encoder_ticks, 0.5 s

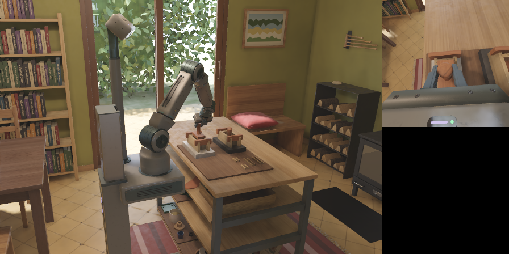R joints -21 35 17 108 -114 -28 -114, 444 432 188, 0 69 -73, 100 1 1, 30. Torso joints 570. Base. Camera -319 -1431 863, 34 88 -32, 94 -35 1
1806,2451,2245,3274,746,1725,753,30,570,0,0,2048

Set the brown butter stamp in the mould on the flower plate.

1813,2465,2251,3275,755,1726,733,21,570,0,0,2048
